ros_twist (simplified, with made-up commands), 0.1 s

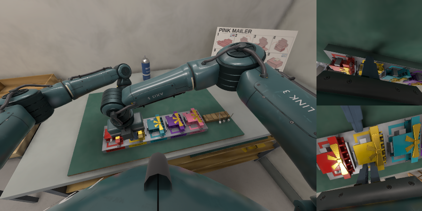R 348 98 887, 9 -7 -99, 23 -97 9, 8. L 445 124 878, -51 -12 -85, 23 -97 0, 0. Base. Head 0 46. Camera 108 0 1310, 70 0 -72, 0 -100 0

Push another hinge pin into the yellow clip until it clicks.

right_twist: {linear: {x: -0.021, y: 0.001, z: -0.003}, angular: {x: -0.04, y: 0.00, z: -0.01}}
right_gripper: {position: 0.023}
left_twist: {linear: {x: 0.000, y: 0.000, z: 0.000}, angular: {x: 0.00, y: 0.00, z: 0.00}}
left_gripper: {position: 0.000}
cmd_vel: {linear: {x: 0.000, y: 0.000}, angular: {z: 0.00}}
head: {pan: 0.00, tilt: 0.00}
